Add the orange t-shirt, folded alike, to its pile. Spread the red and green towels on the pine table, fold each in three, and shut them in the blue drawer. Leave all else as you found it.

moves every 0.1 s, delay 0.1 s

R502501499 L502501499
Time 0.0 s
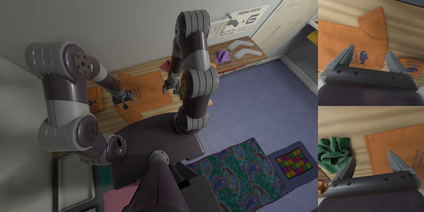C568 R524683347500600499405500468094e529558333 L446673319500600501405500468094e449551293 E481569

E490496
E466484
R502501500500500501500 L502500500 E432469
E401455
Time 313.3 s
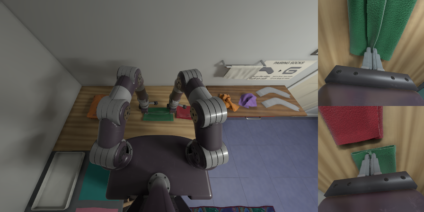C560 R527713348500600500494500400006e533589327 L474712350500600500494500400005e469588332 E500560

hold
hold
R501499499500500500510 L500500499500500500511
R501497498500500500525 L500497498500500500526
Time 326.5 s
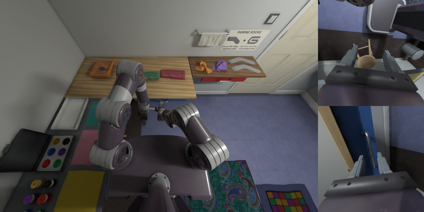C560 R507735386501550587500587450038e522645307 L473702326495597478495478403073e473578327 E500560

R498509515
R499509514
R500508513
R500507510
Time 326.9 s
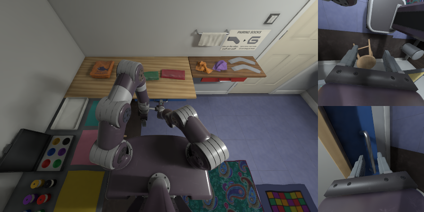C560 R506739393501550587500587450038e522651309 L473702326495597478495478403073e473578327 E500560

R500504505
R500502501
hold
hold
R500501499500500500462
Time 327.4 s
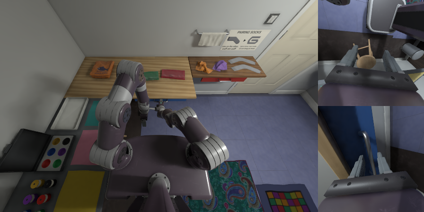C560 R506740395501550587499587450038e523655310 L473702326495597478495478403073e473578327 E500560

hold
hold
hold
hold
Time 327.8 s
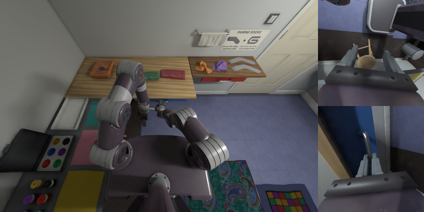C560 R506740395501550587500587450012e523655310 L473702326495597478495478403073e473578327 E500560

hold
R500501497
R500501495
R500501491e495491506
R500501487e495489504
R500501481e496491498
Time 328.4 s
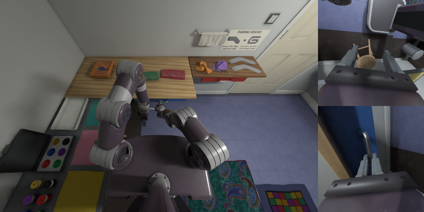C560 R506740394501549587500587451012e522653310 L473702326495597478495478403073e473578326 E500560

R500501476
R500501472
R500502469498501501500
R499502467496501501500
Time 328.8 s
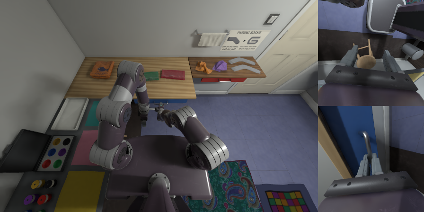C560 R506741387501549587500587451012e520651309 L473703326495597478495478403073e473579327 E500560

R499503467495500501500
R499503466495500501500
R499503465495500502500
R499504468496500502500
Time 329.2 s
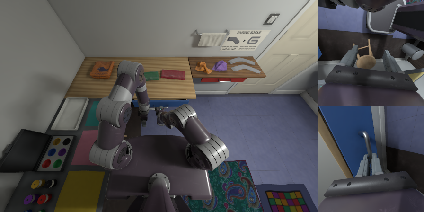C560 R506741375502553585501585447012e518646306 L473703326495597478495478403073e473579327 E500560

R499504471496500502500
R498504476
R498504481497500501500
R498504487
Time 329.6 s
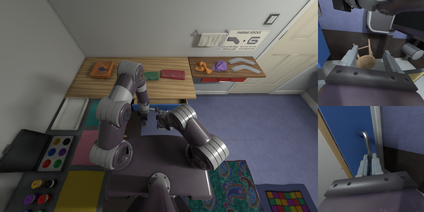C560 R506741365502555583500583445012e515643302 L473703326495597478495478403073e473579327 E500560

hold
hold
B499500500
B491500500
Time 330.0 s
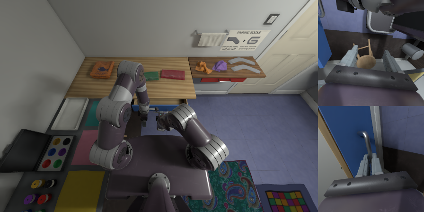C560 R506741364502556583500583444012e515642302 L473703326494597478495478403073e473579327 E500560

B477500500
B462500500
B452500500
B447500501
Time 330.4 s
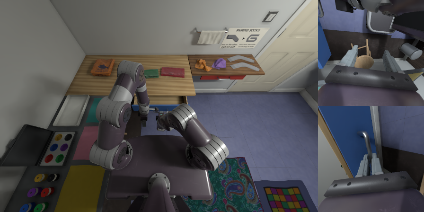C560 R506741363502556583500583444012e515642303 L473703325494597478495478403073e473579329 E500560

B449500501
R498504495497499502500 B455500500
B468500500
B483500500
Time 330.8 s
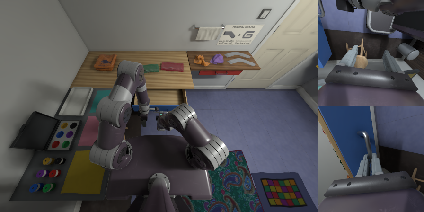C560 R506741365502556583500583444012e515642306 L473703327494598478495478403073e473579331 E500560

hold
hold
hold
hold
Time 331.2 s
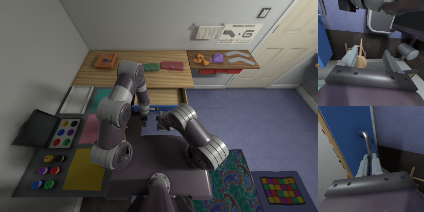C560 R506741363501557582500582443012e515641302 L473703326495597478495478403073e473579327 E500560

hold
hold
hold
R500501500500500500522
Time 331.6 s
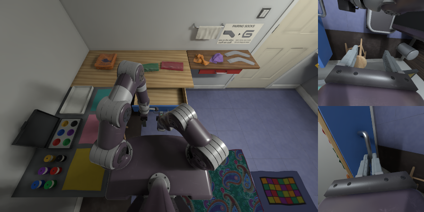C560 R506741364501557582500582443012e515642303 L473703327495597478495478403073e473579328 E500560

hold
hold
hold
R500500498500500500503
